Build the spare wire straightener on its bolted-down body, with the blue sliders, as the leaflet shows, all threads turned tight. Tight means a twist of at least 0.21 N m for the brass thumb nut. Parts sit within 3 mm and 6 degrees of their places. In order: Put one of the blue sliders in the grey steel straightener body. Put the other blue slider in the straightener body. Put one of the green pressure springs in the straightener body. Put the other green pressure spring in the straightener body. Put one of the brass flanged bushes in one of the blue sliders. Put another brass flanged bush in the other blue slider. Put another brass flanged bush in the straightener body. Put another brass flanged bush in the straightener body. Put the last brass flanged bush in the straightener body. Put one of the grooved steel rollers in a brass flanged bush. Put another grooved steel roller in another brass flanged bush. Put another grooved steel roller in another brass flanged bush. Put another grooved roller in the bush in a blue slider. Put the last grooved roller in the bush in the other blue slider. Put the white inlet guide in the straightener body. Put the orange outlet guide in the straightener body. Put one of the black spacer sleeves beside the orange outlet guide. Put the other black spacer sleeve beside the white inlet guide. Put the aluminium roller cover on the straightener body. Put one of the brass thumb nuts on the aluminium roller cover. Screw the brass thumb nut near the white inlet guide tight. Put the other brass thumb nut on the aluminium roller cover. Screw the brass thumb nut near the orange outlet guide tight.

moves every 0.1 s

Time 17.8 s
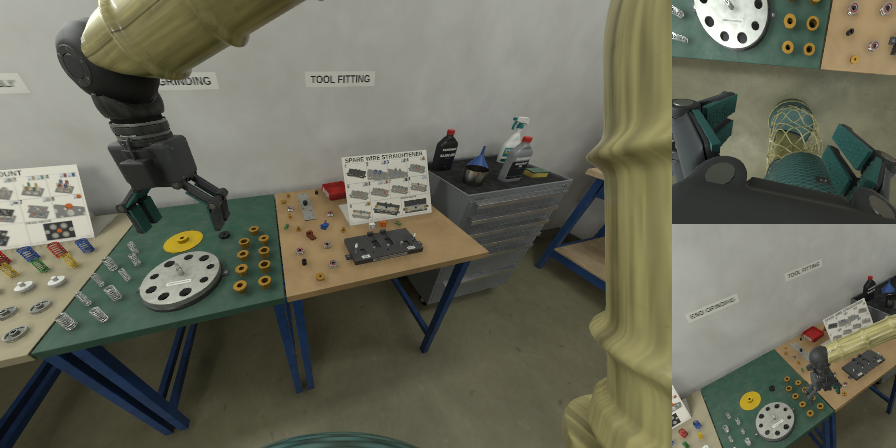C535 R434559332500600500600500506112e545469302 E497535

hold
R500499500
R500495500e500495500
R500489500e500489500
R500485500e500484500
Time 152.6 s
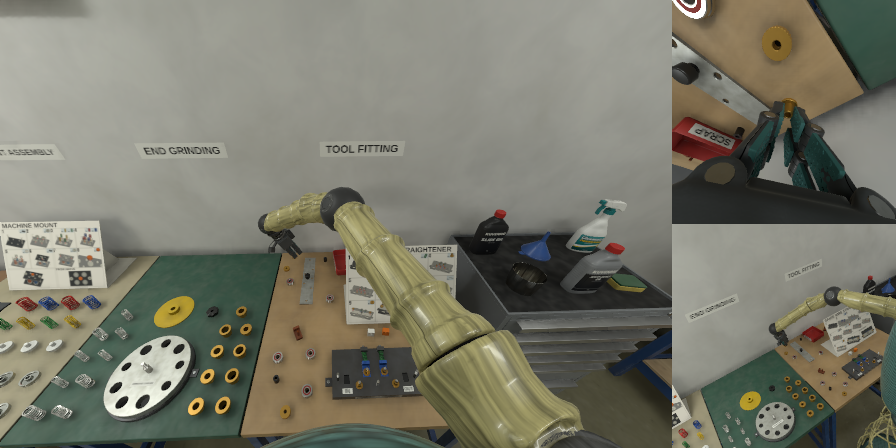C535 R450690455536590523448500585012e505577371 E483536

R513488476499507500500
R520495466499511500500
R525497459499514500500e521470504
R529498452499516500500e524469503
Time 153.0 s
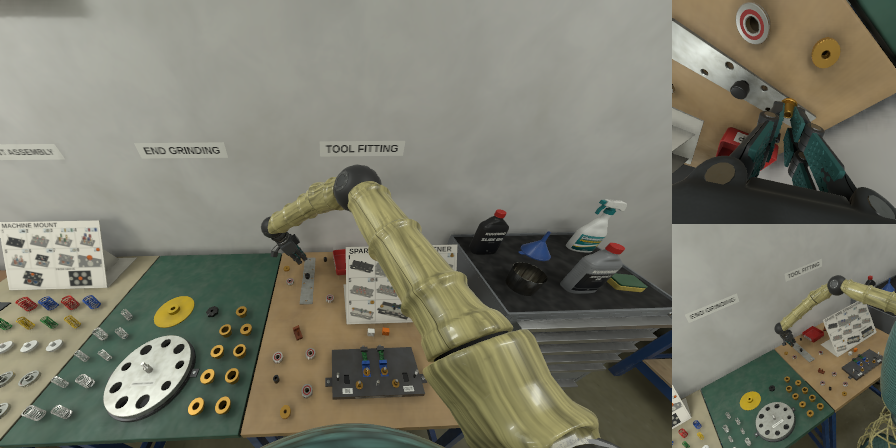C535 R460687439539591516463499593012e514563373 E483536

R531497449499517500500e523470502
R532497448499518499500e524471500
R532497448498518499500e523473499
R531498448498518500500e522476499
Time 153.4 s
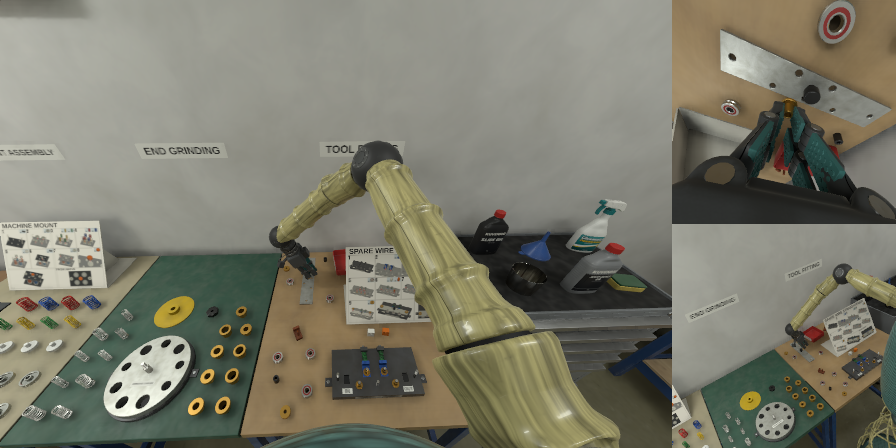C535 R474686416542591506489499599012e524549373 E483536

R531498448499518500500e523479499
R532498448499518499500e522480498
R532498448499518499500e521480497
R531498448499517500500e522481497
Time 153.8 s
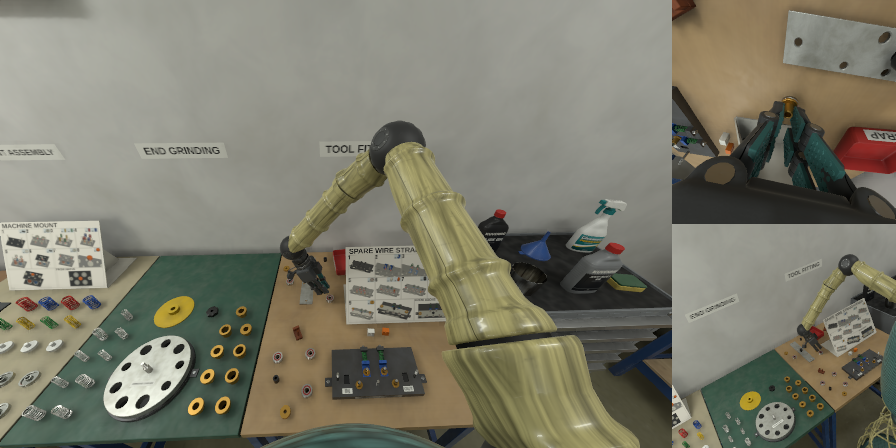C535 R488685393542591495515499599012e533539371 E483536

R531498448498517500500e523483497
R531497448498518500500e523484496
R532498448499518499500e523485496
R531498448499517499500e522486496
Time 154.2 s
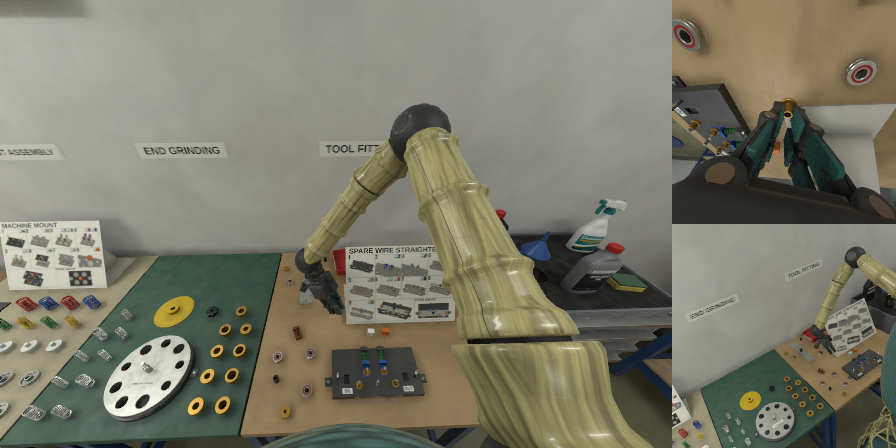C535 R502684370539591484540500592012e543531369 E483536

R531498448499517500500e521485495
R531498448499518500500e522487495
R531498448499518500500e522488495
R532498447499517500500e520489495
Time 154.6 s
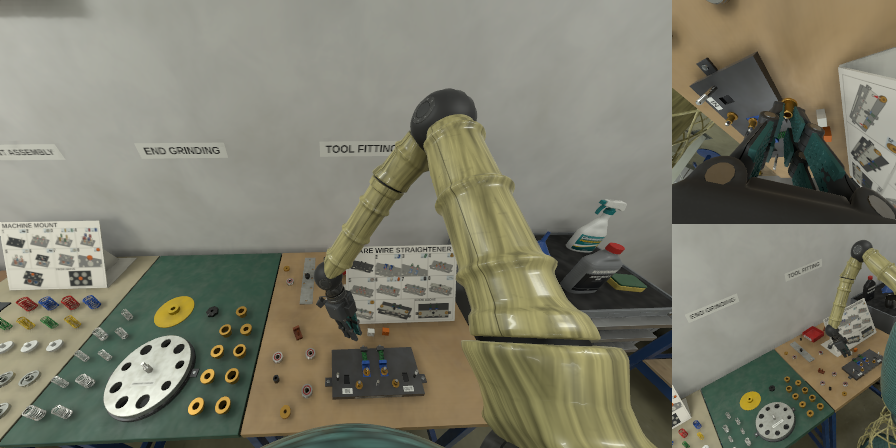C535 R515683347533591474562500578012e551525367 E483536

R531498449499517500500e518489495
R529498452499516499500e515491495
R526498457500514499500e512493495
R522498463500512500500
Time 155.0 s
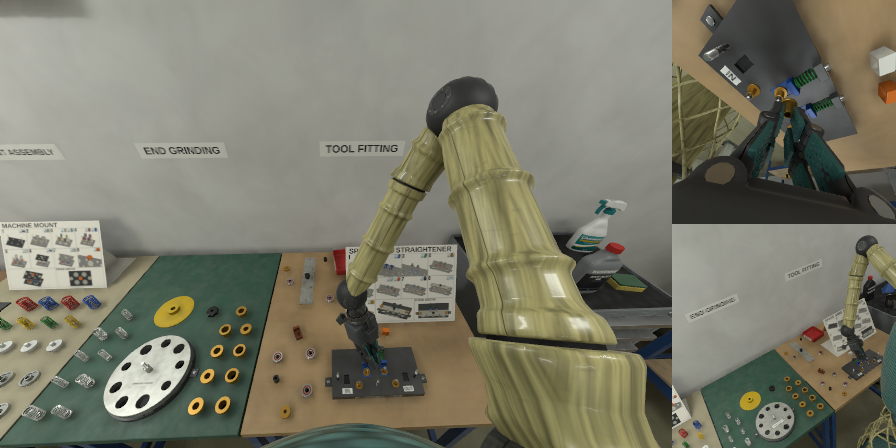C535 R528682327526591468578500562012e558520364 E483536

R518498470499510500500
R513500478499508500500
R509502485500505499500
R505504491500503499500
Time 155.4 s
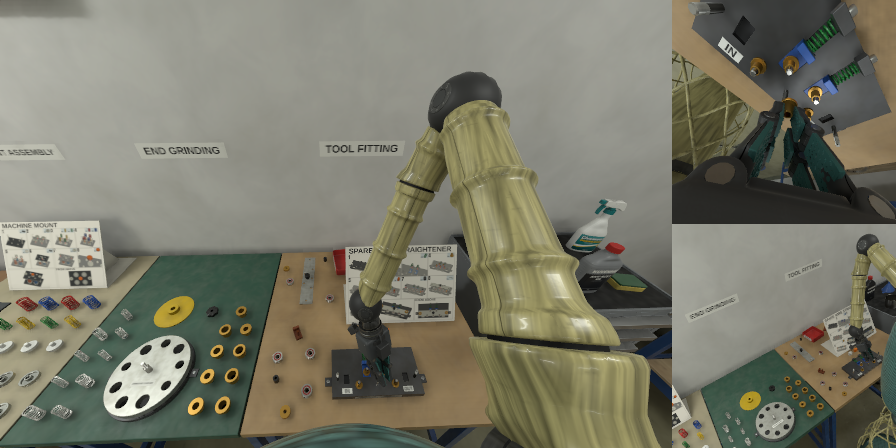C535 R533682318523591465584500554012e558518363 E483536

R502505495
R500504499
R500503501e503504503
R499502501e503504502
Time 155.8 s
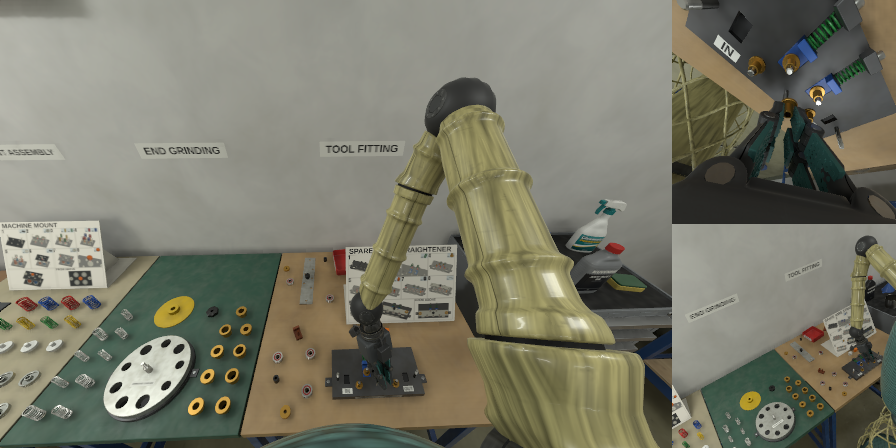C535 R533684318523591464585500553012e557520365 E483536

R499502500e500502501
Re500501501
hold
hold
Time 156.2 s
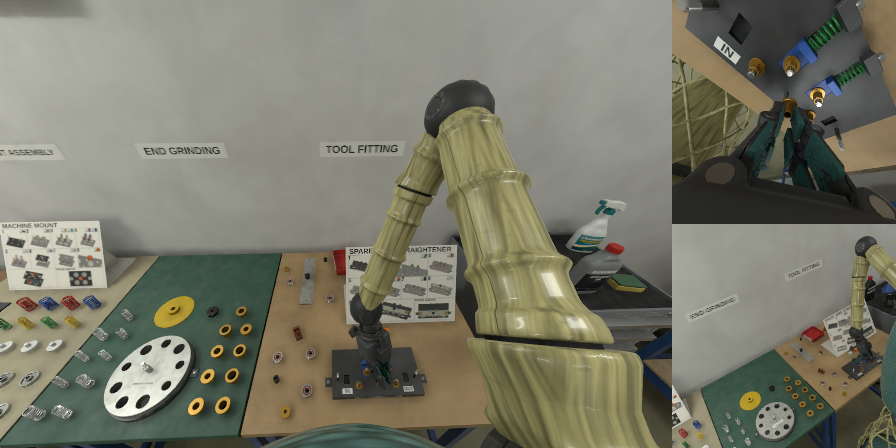C535 R533685318523591464585500553012e557521365 E483536

hold
R500500498
R500499496
R499498495
R499499495
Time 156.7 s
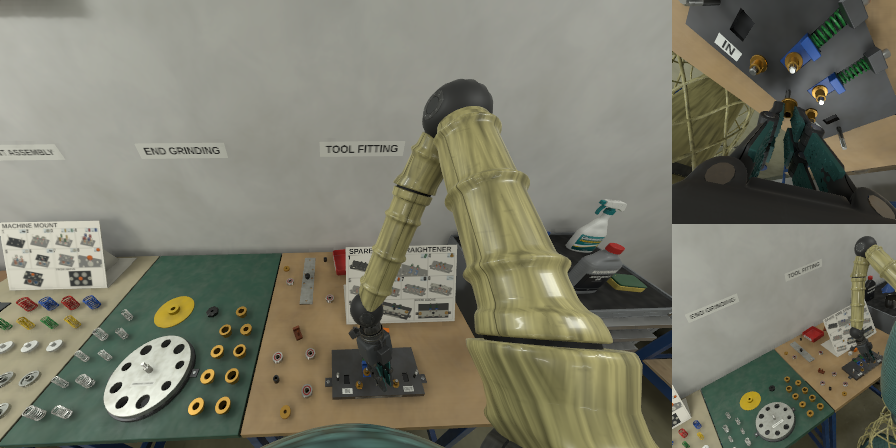C535 R533685317523591464585500553012e556521365 E483536

R500502497
R500505499
R499505500
R499505500
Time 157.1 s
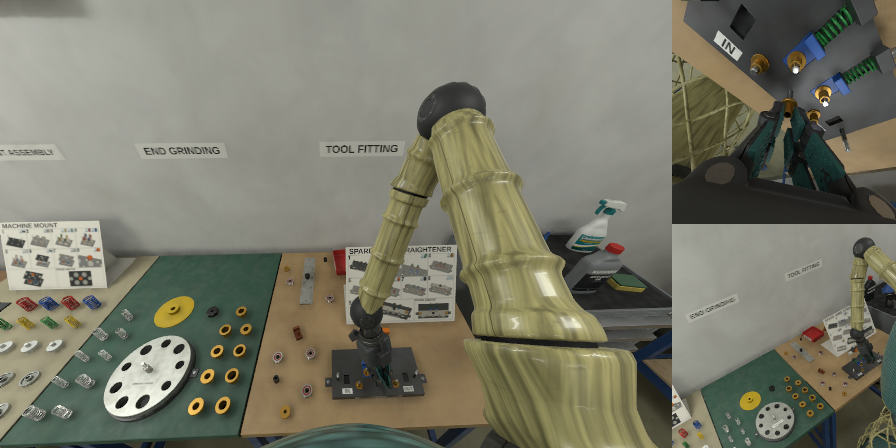C535 R533686316523591464585500553012e554522366 E483536

R500504500
R500505500
R500505500
R500505500
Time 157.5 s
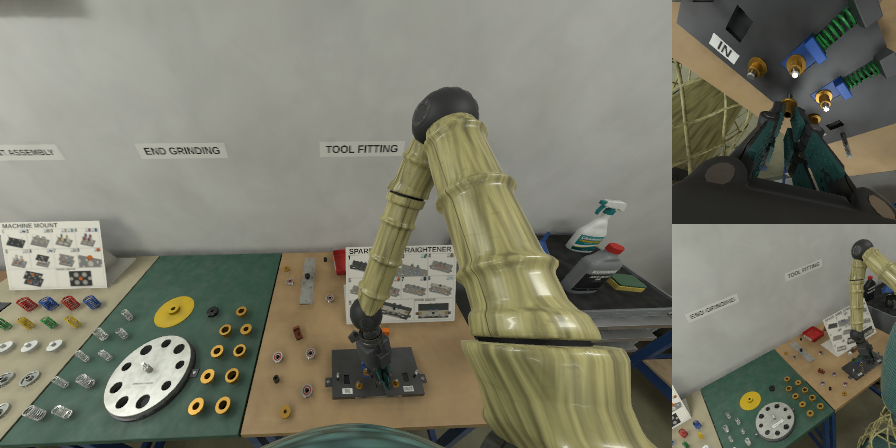C535 R533689316523591464585500553012e552524367 E483536

R500504500
R500504499
R500505499
R500505500
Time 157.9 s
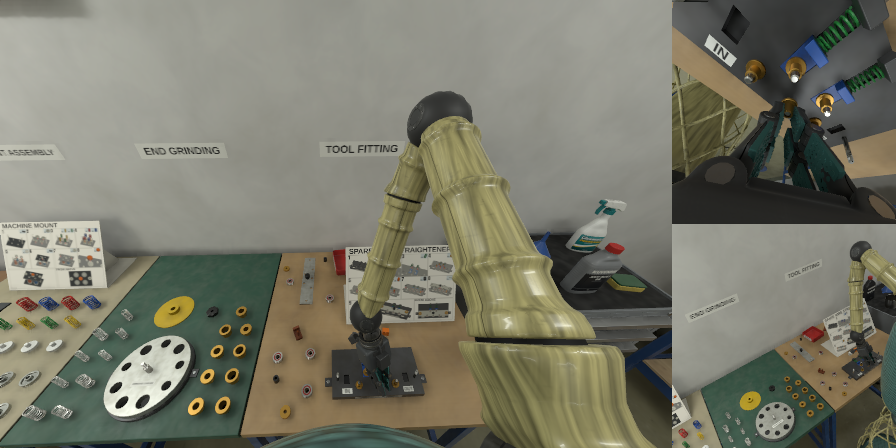C535 R533691316523591464585500553012e550526367 E483536

R500505500
R500504500
hold
hold
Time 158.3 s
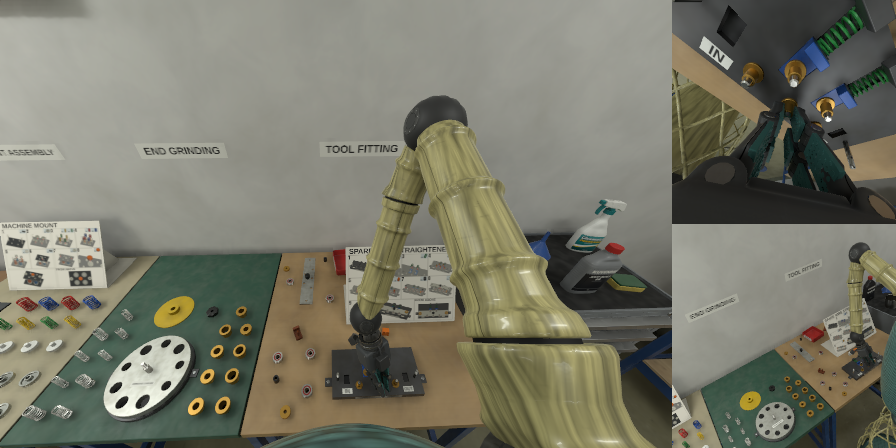C535 R533692316522591464585500553012e549527368 E483536

R500500500500500500510
R500500500500500500505
hold
hold
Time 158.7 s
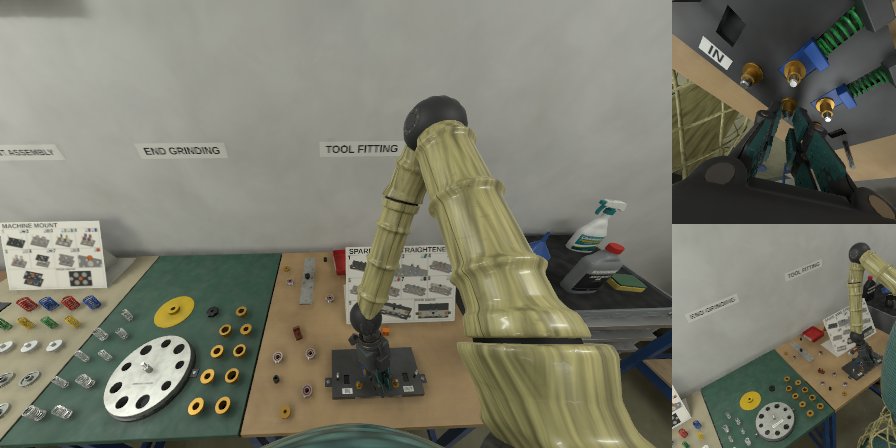C535 R533692316522591464585500553017e549528368 E483536

hold
R499496499
R499491499
R499482500e518485493
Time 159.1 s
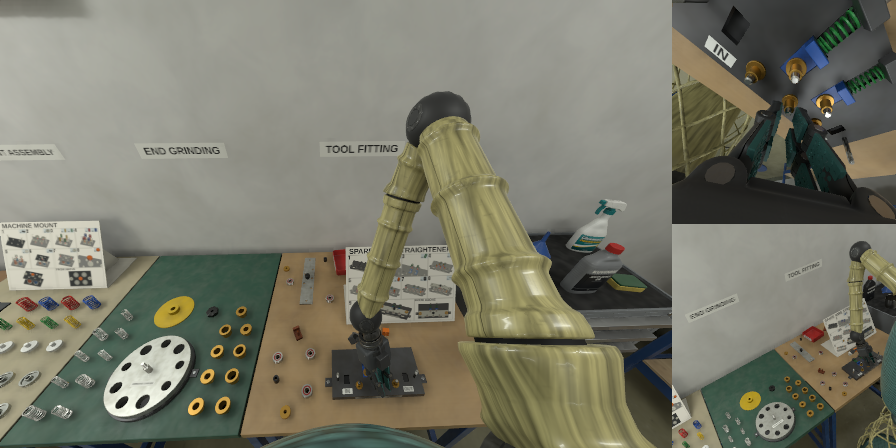C535 R533690316523591464585500553017e550526367 E483536

R499473502e526478489
R494475507
R487481515
R479490525
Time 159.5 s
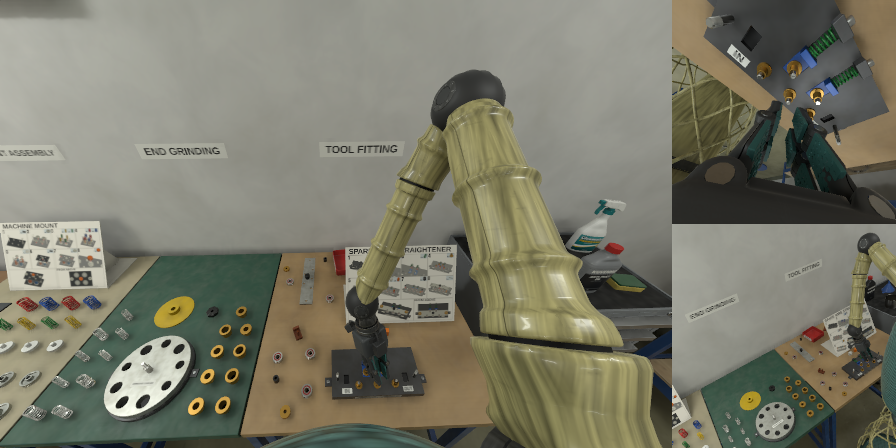C535 R529680321522591465585500553017e559518363 E483536

R472498533499500500535e508508503
R466503539e503515507
R463504543e497517509
R461503545e493517509
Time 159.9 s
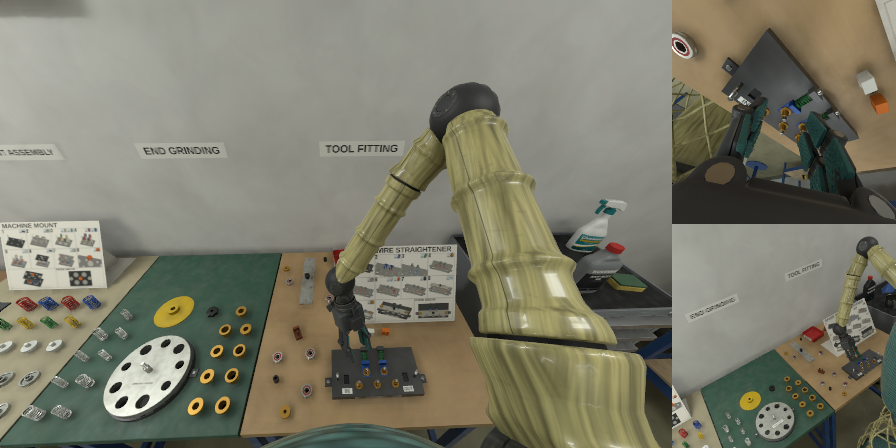C535 R516680336523590464585500553052e560522365 E483536

R461503545e489517509
R461503545e486517509
R462503545e484518509
R462504545e482519508
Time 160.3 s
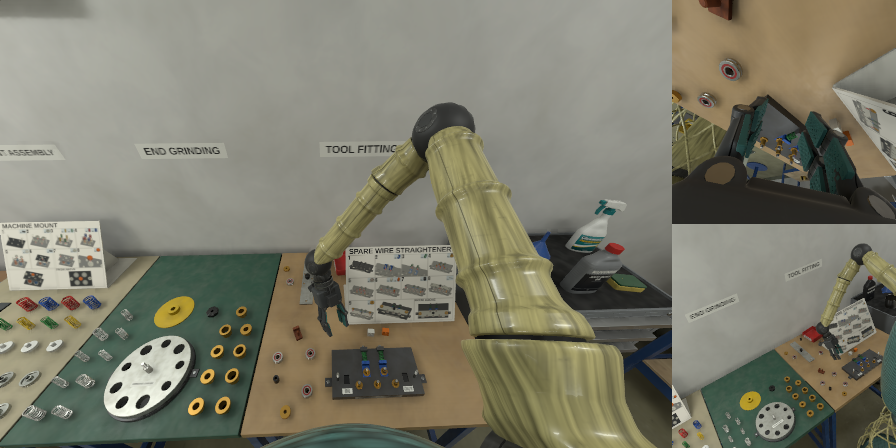C535 R497682359523590463585500553052e554531370 E483536

R462504545e479519507
R461503545e477521507
R461503546e476522507
R462503546e474523506
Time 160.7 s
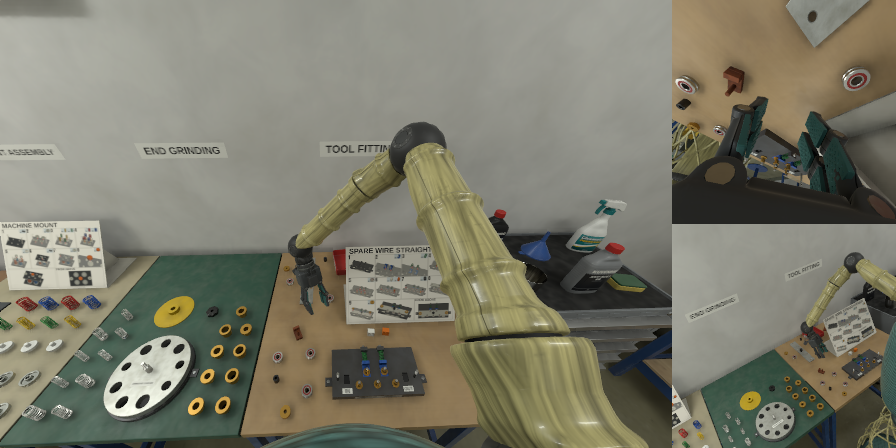C535 R482683376523590463585501553052e544540373 E483536

R462504546e472525505
R461504545e470526504
R462504545e469528503
R464503543e469529502
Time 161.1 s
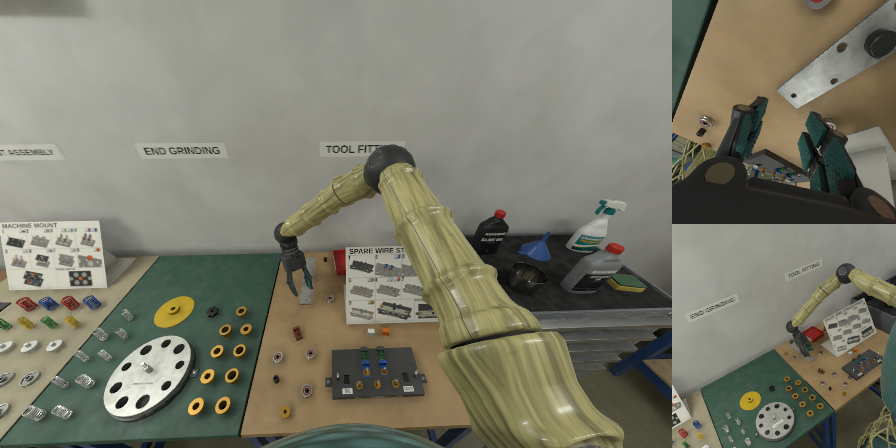C535 R463684399523590463585501553052e532552375 E483536

R466504540e469530500
R471503535e472526498
R476503528e474524498
R482503521e481518497
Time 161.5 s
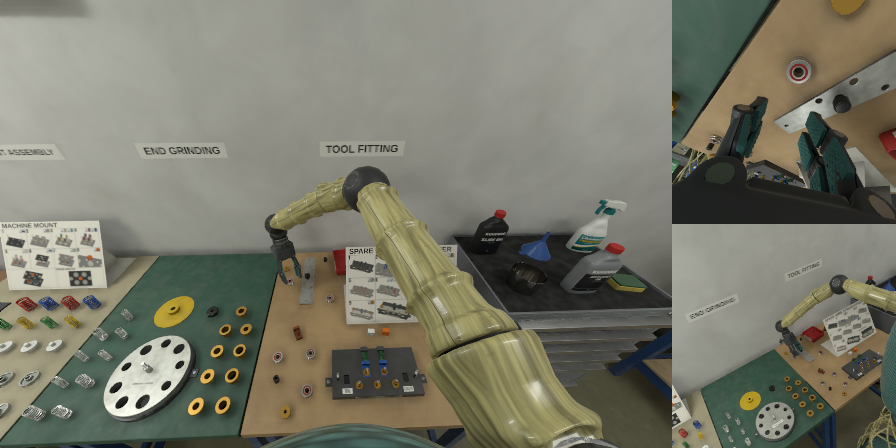C535 R452685412523590463585501553052e519564374 E483536

R488504514e486515498
R493505509
R496506505
R498505502
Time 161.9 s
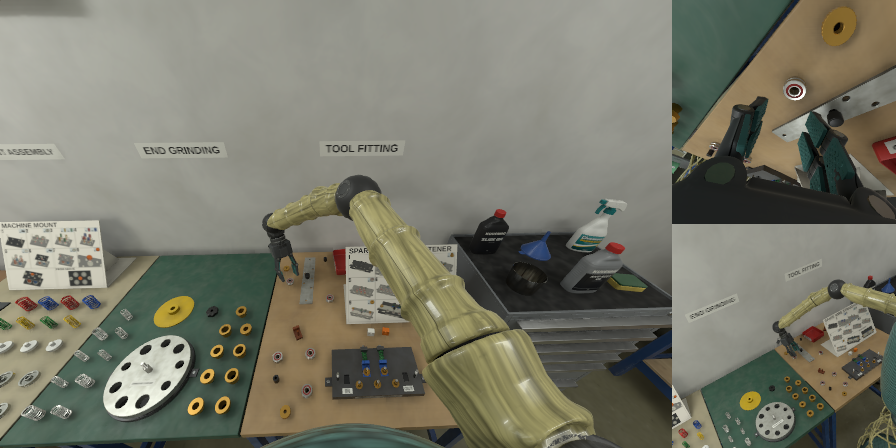C535 R448687417522590464585500553052e514570374 E483536

R500504499
hold
R501501500
R500501500
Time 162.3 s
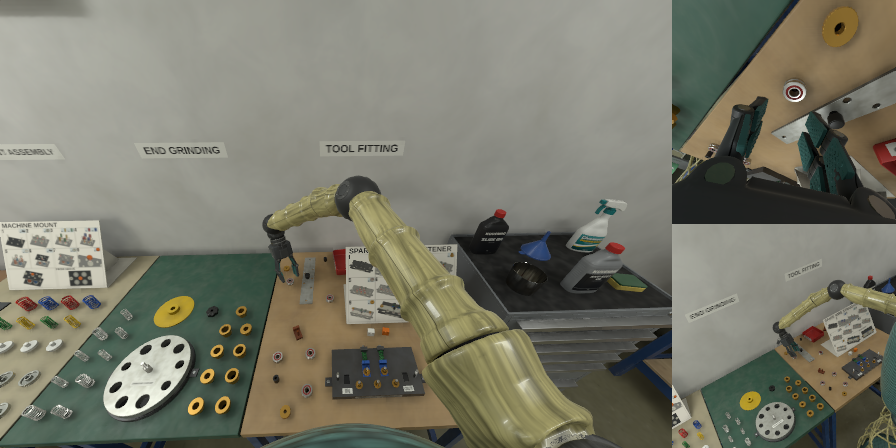C535 R448688417522591464584500554052e514570374 E483536

hold
hold
hold
R501504500
R501508501
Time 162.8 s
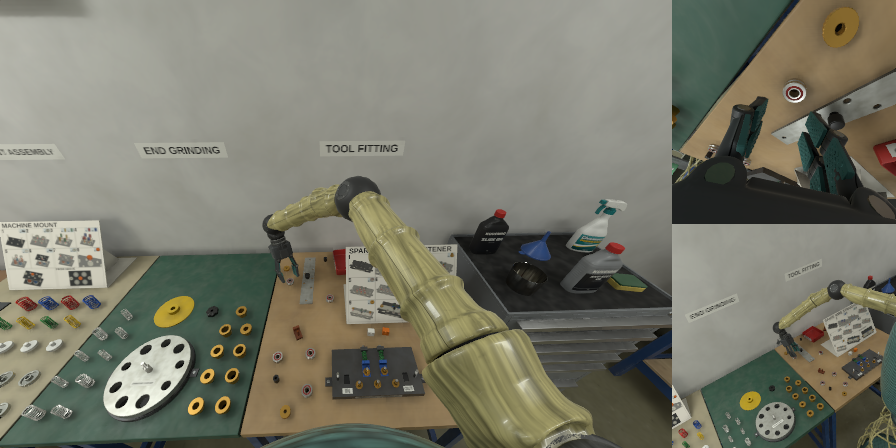C535 R449689417522591464584500554052e514571374 E483536

R501513502
R501516503500501499500
R501515502
R500513500
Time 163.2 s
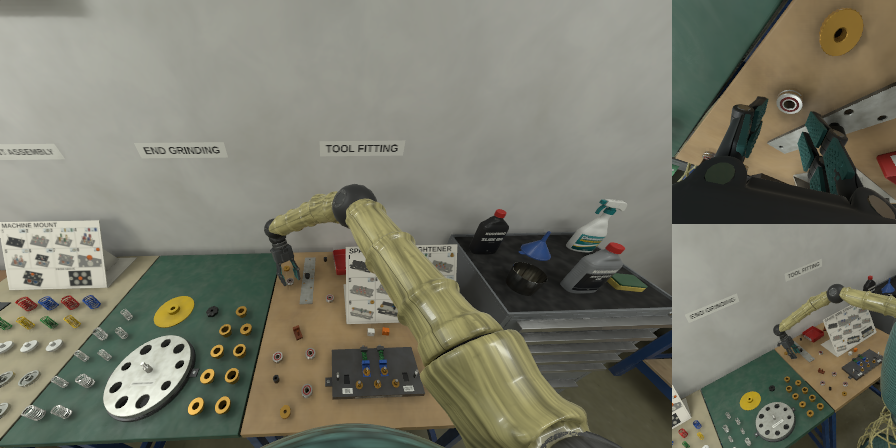C535 R449695418523590463585500553052e512576373 E483536

R500509500
R500506499
hold
hold
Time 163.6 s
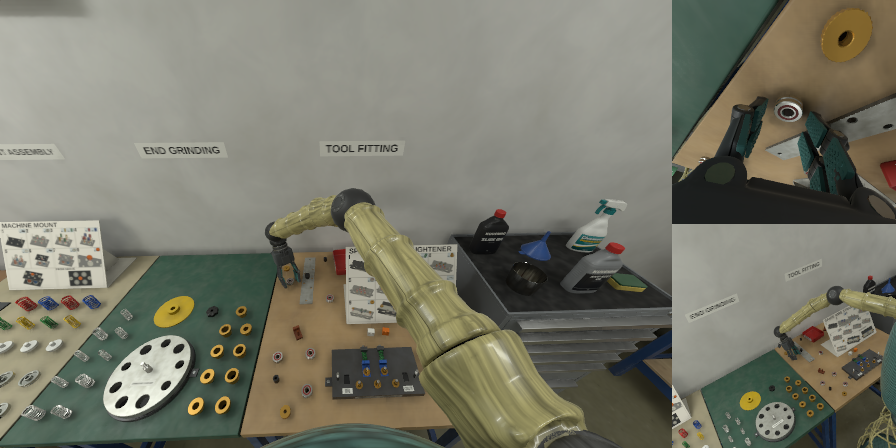C535 R449698418523590464585500553052e512579373 E483536

R500500500500500500471
R500500500
hold
hold
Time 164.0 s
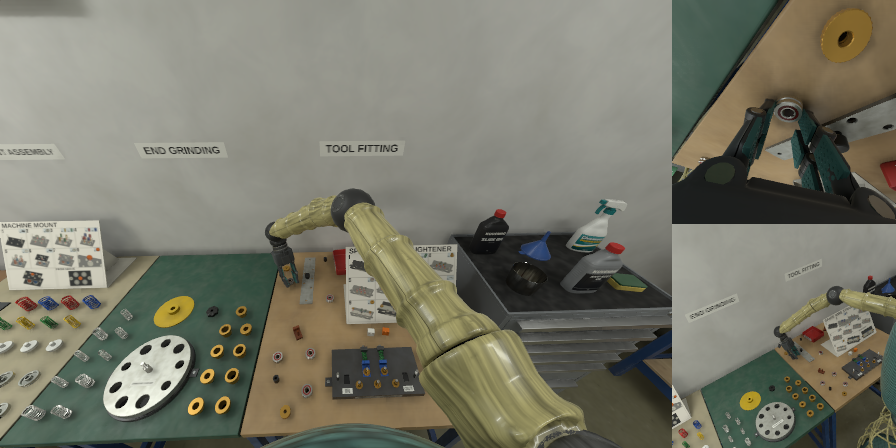C535 R449698418523590464585500553033e511579373 E483536

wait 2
R500495500
R500489499
R502485496
R506483490e513480503
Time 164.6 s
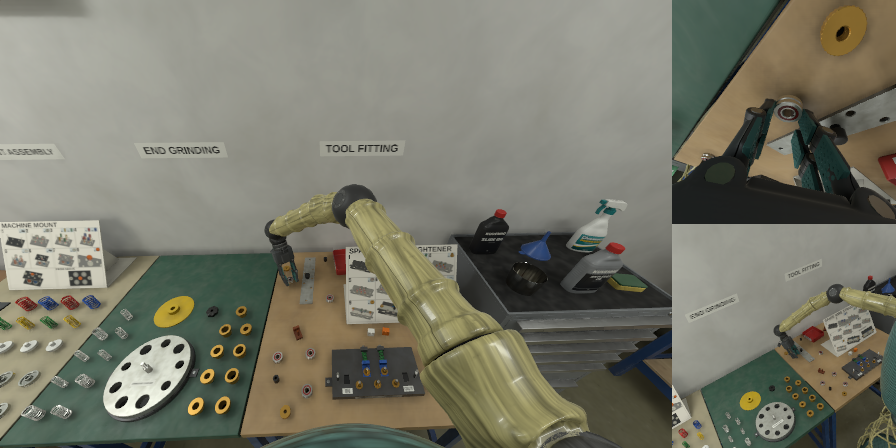C535 R450695417523590464585500553033e513575373 E483536

R512487482e521477504
R519493474
R525496464
R529494457500500500500
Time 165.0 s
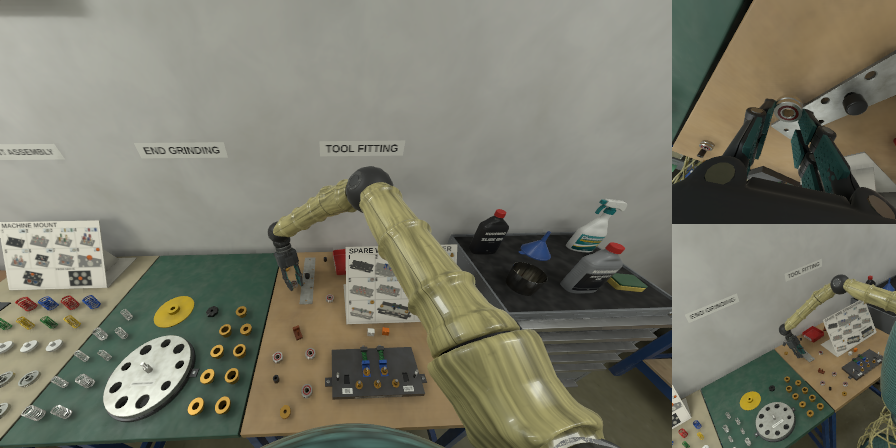C535 R457691406523591464585499553033e522563375 E483536

R532494452e531465500
R533494451e531469499
R534494452e528472498
R533494452e525475497
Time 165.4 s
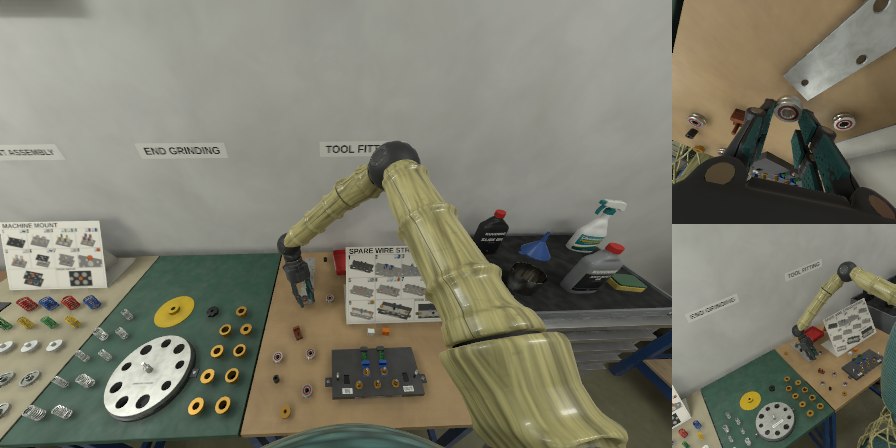C535 R472689385523591465585499553033e535549374 E483536

R533495451499500500500
R533495450
R534494451e519478494
R534494451e518481494
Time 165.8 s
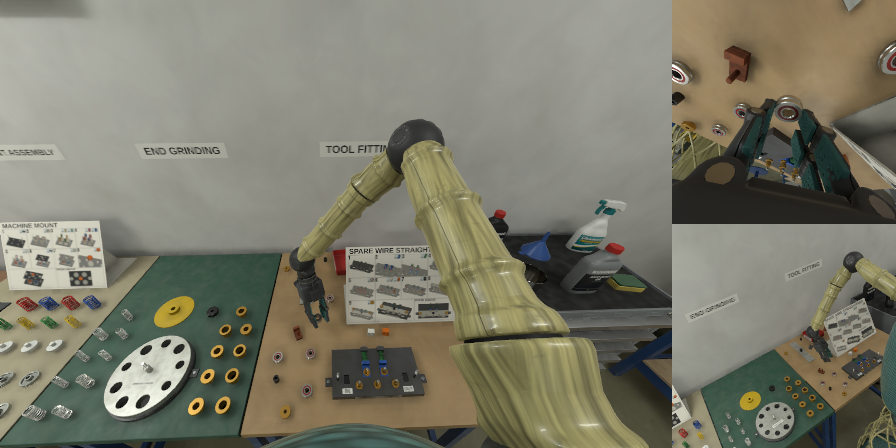C535 R487687363522591465585500553033e544537372 E483536

R534495451e513480493
R533495451e509480492
R533495450e507481492
R533495451e503481492
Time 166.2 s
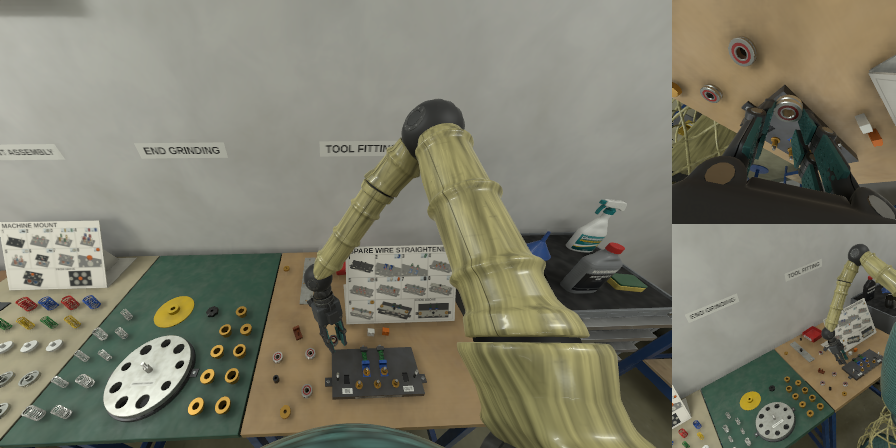C535 R501685341522591464585500553033e549528368 E483536

R532495454e500483493
R529495458e497486493
R524496465e495488494
R520497471500499500500e493492495
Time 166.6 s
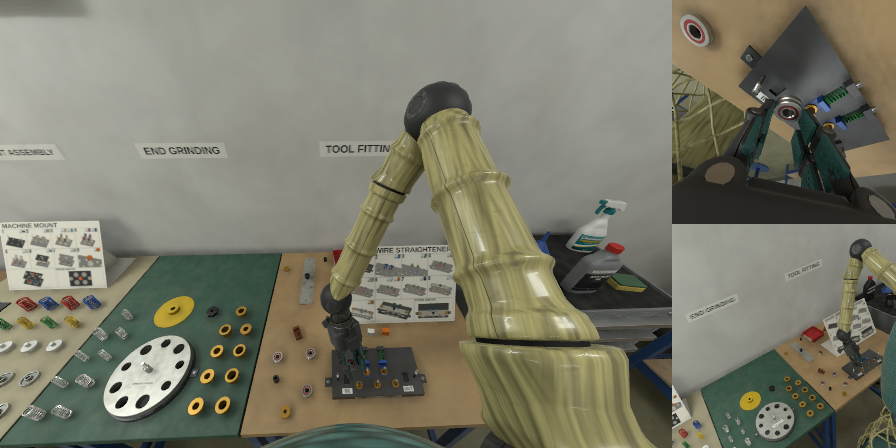C535 R513683324522591464585500553033e547521365 E483536

R514498479
R510500485
R505503491
R503505496
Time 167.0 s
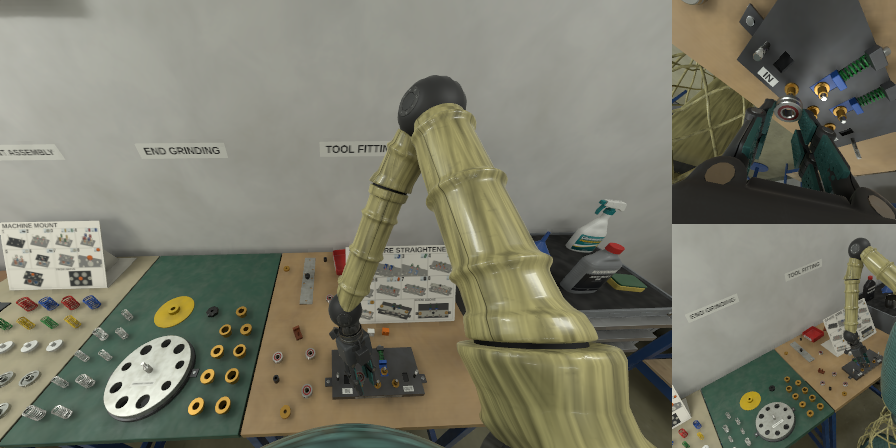C535 R519683315522591465584500554033e543520364 E483536

R501505499
R499503500
R499502500
hold
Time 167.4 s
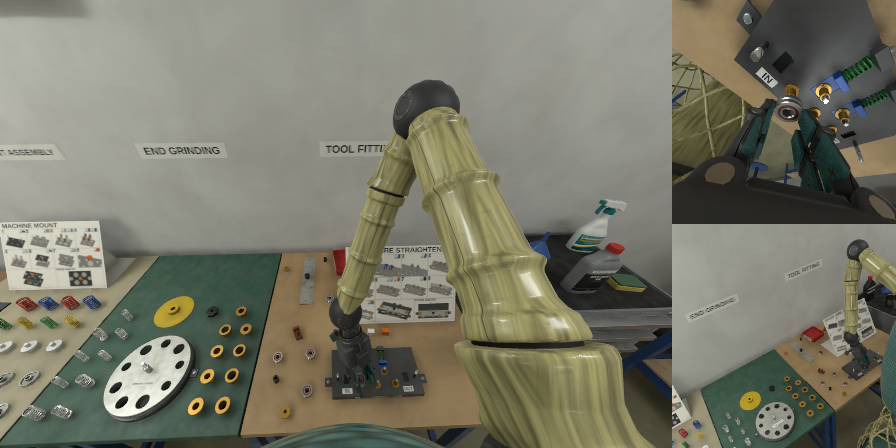C535 R519685315522591464584500554033e542521365 E483536

hold
R500500500
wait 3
R500500500500500499500
R500500501499500499500
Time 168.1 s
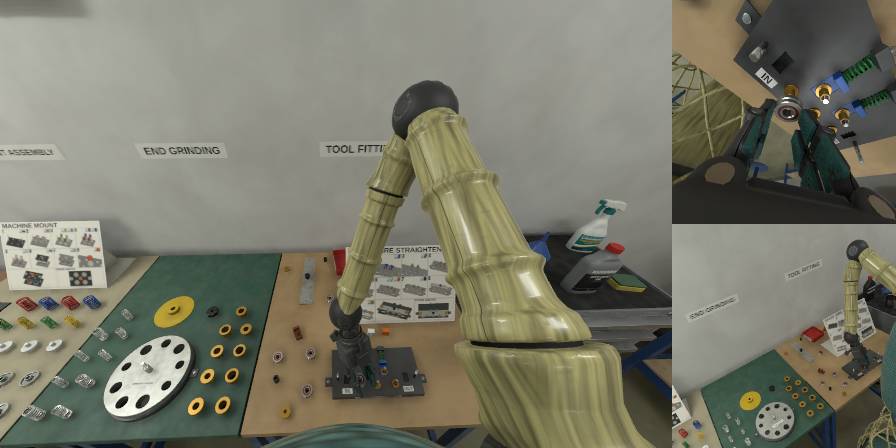C535 R519685315523591465584500554033e541521365 E483536

R499501501499500499500
R500503500
R500505499
R499506499
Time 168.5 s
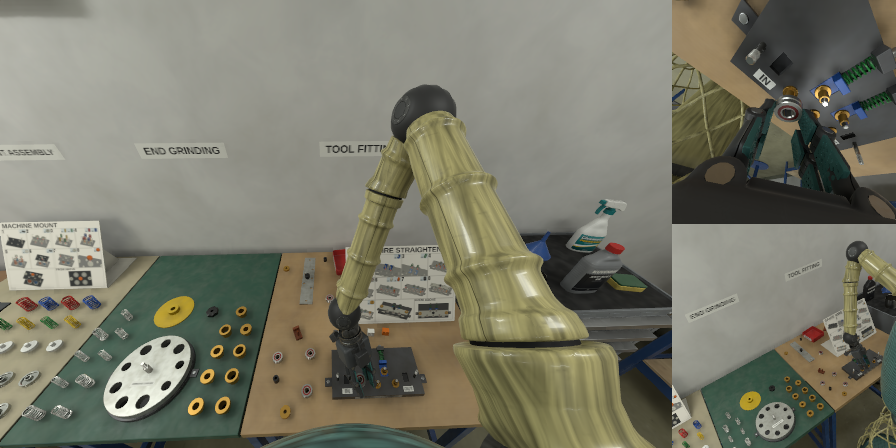C535 R519687315524590464584500554033e541523366 E483536

R500505500
R500505500e502506503
R500505500e501507503
R500505500e497505502
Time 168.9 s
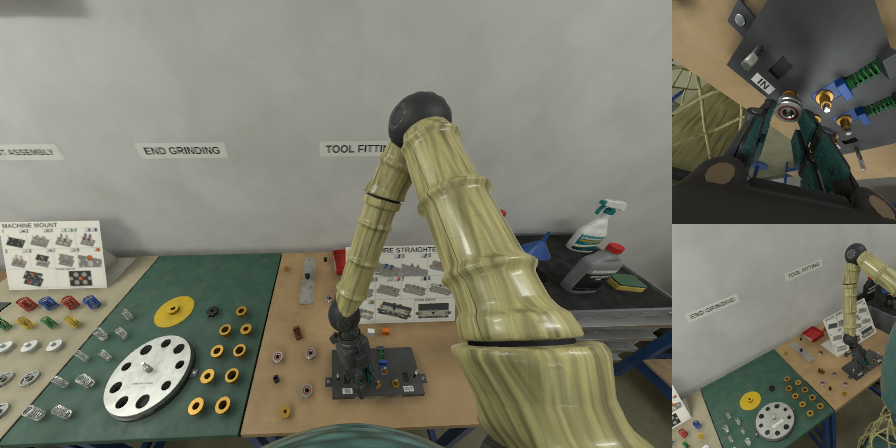C535 R519689315524590464584499554033e540526367 E483536

R499505500e496505502
R499505500e494505501
R500505500
R500505500
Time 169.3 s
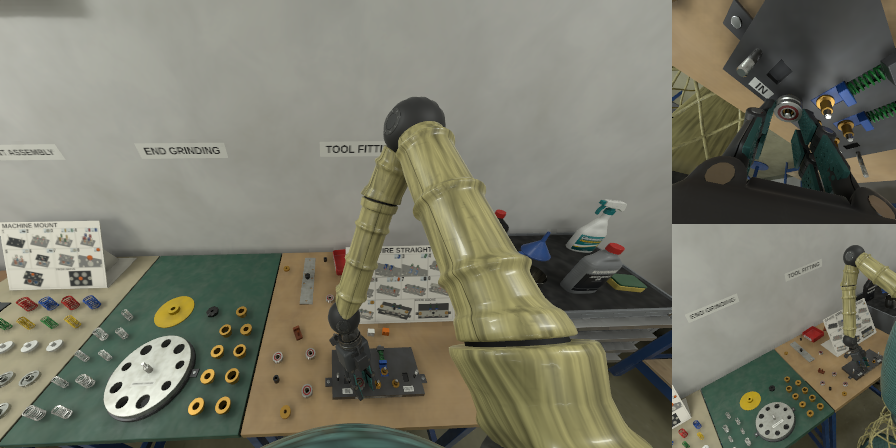C535 R519692315524590464584500554033e538528368 E483536

R500504500
hold
hold
R500501499500500500510
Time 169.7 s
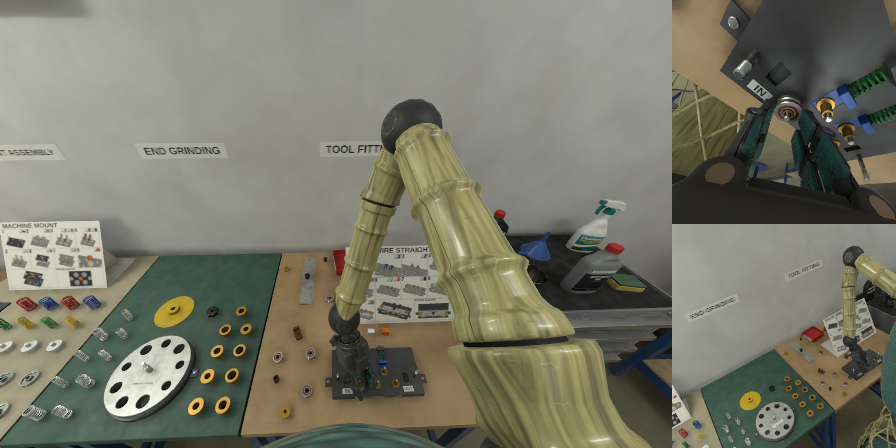C535 R519693315524590464584500554033e537529368 E483536

R500501499500500500505
hold
hold
R500497500
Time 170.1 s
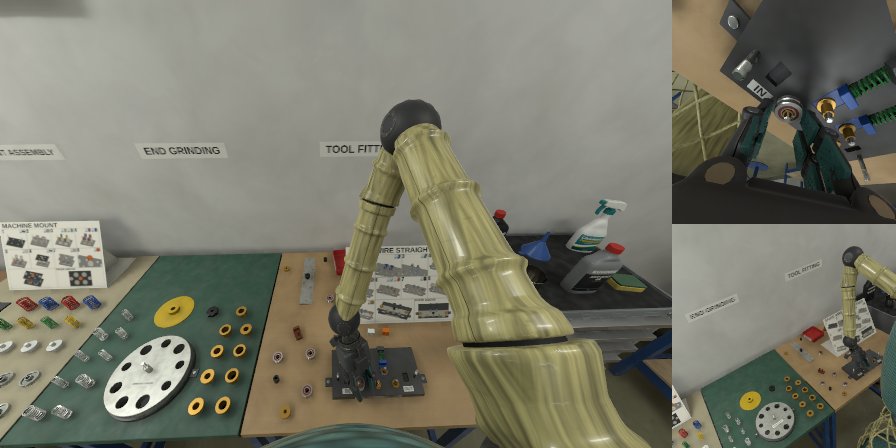C535 R519693315524590464584500554038e537529368 E483536

R500492500
R498485500
R495478500
R486478498e511485494
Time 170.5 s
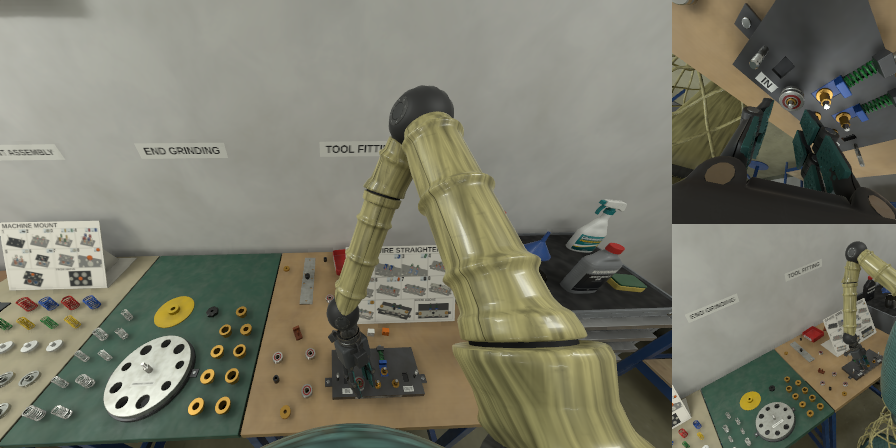C535 R518687315523590464584500554038e540523366 E483536

R474484497e500493496
R462491497499500500514
R452493497
R447493497e473504499
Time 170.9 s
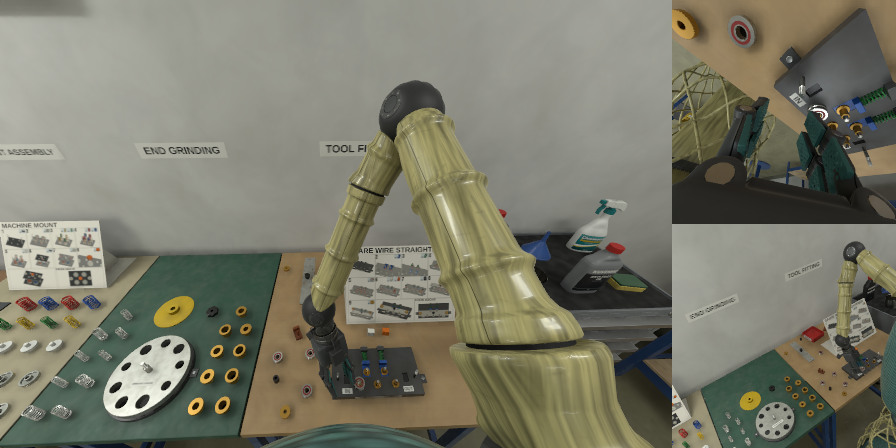C535 R503681314524590464584500554049e535521364 E483536

R448494496e474505499
R455499496501500501500e475509499
R465507497e478513501
R477513499500501501500e482515503
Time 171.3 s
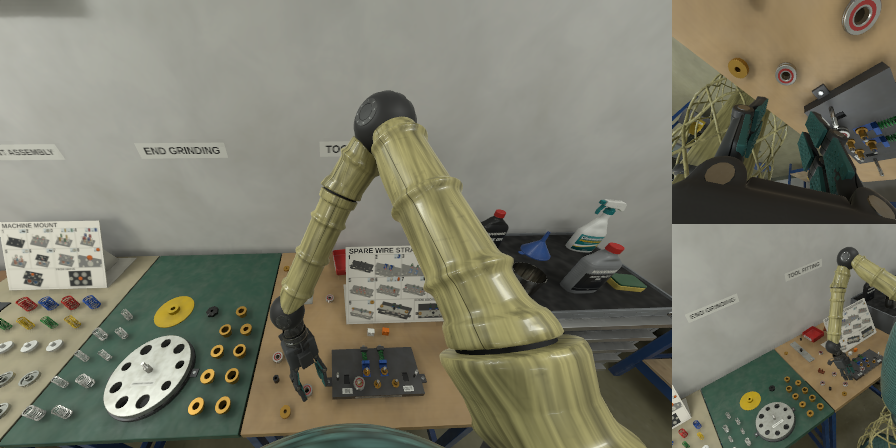C535 R482682313524590464584499554052e523525364 E483536

R488517499
R495516500
R499511499
R500506500
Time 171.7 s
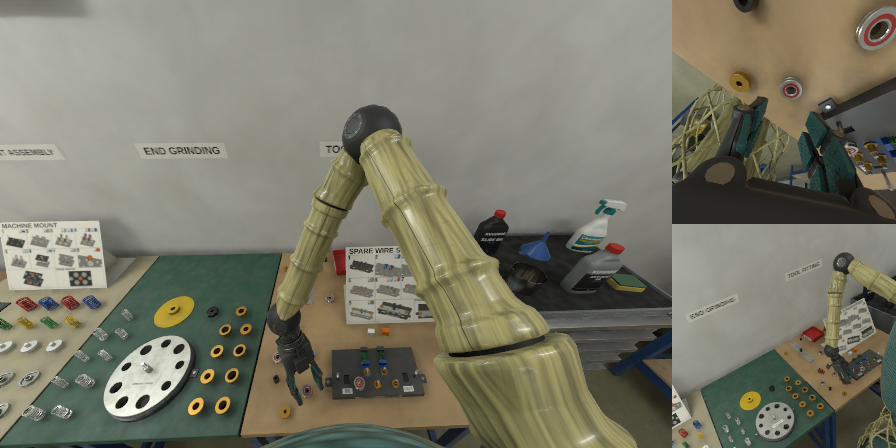C535 R480688313523590464585500553052e518531365 E483536

R500504500
R500503500
R501502500
R501501500
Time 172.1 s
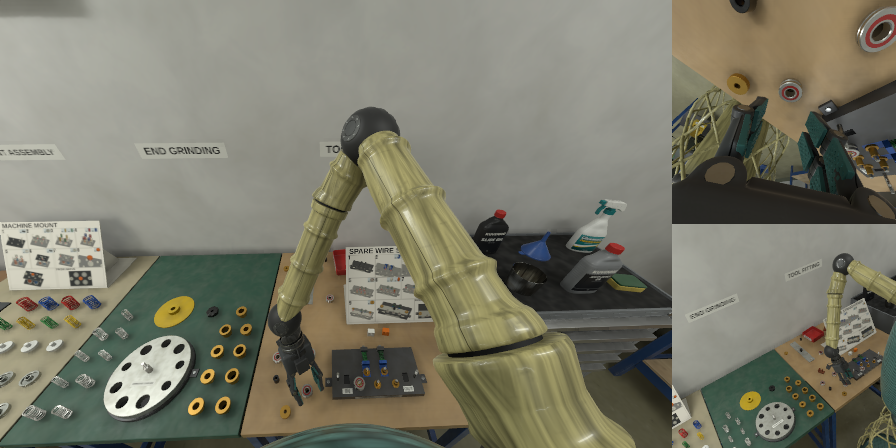C535 R480689313523590464585500553052e517532365 E483536

hold
hold
hold
R499504500
R499508500
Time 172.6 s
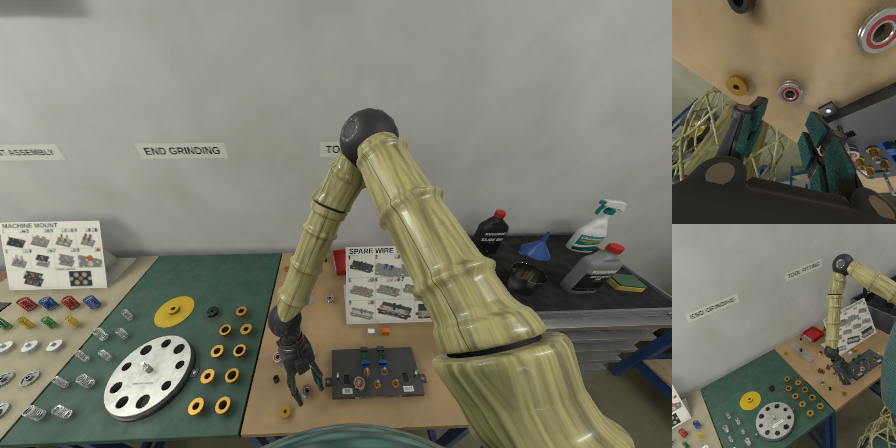C535 R480690313523591464585500553052e516532365 E483536

R499512500
R499515500
R499515500e494514503
R500513500
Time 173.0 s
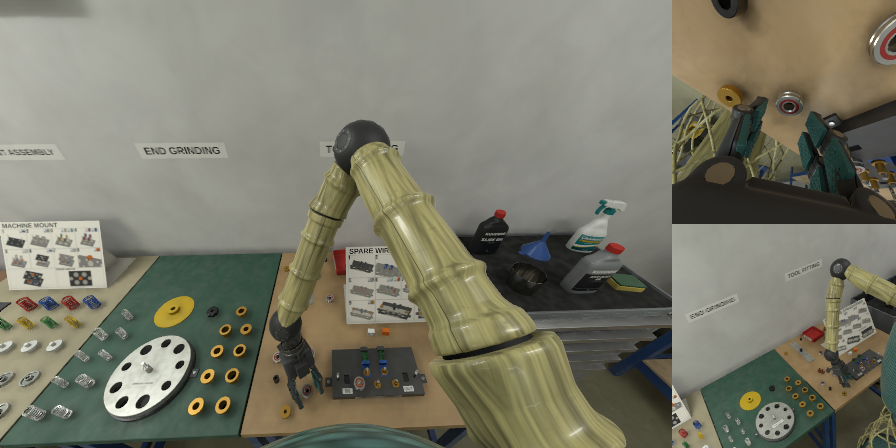C535 R480696313523590464585500553052e514538366 E483536

R500509500
R500505500
hold
hold
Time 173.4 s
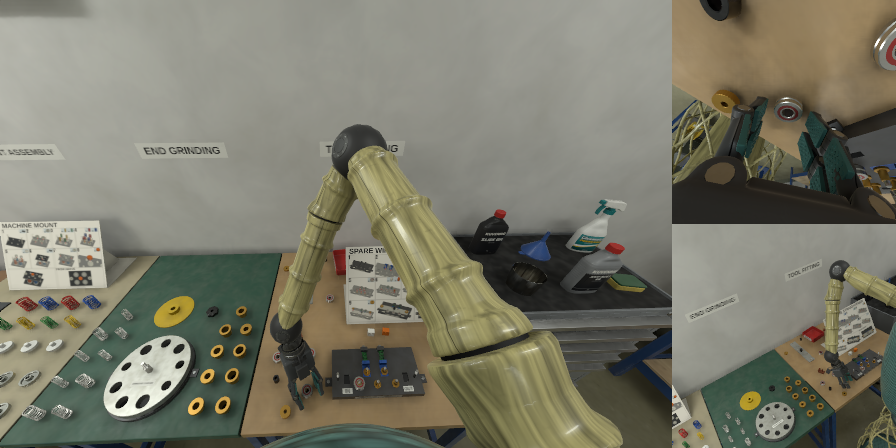C535 R480698313523590464585500553052e512540367 E483536

R500500500500499500471
hold
R500500499500500500500
hold
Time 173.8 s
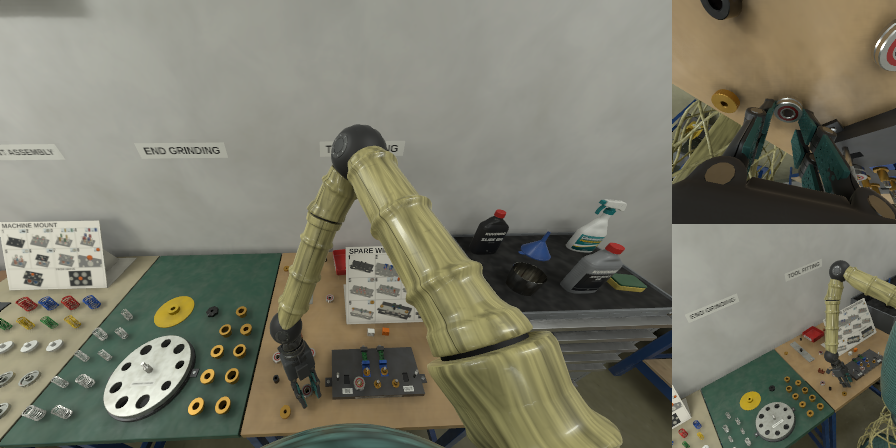C535 R480699313523590464584500554033e512540367 E483536

hold
R500500500
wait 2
R500495500
R500488500
